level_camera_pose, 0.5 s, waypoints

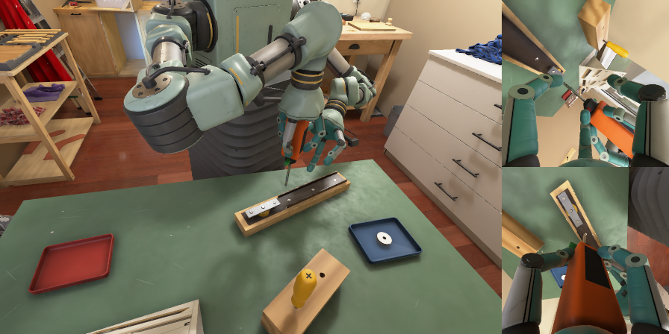R 113 333 457, 0 100 0, 50 0 87, 41, tips 0 -26 145, 26 15 146, -26 15 146. L 170 386 475, -45 42 -78, 64 -45 -62, 75, tips 0 46 146, 39 -22 146, -39 -23 146. Base. Camera 558, 3 66 75, 100 -4 0
R528583364500600500550500587041t500500500i500500500m500500500 L543596369455542422564455438075t500500500i500500500m500500500 B500500500

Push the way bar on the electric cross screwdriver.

R528583364500600500550500587026t500522490i465484480m536485479 L549597379455546423563455437076t500501500m499500500
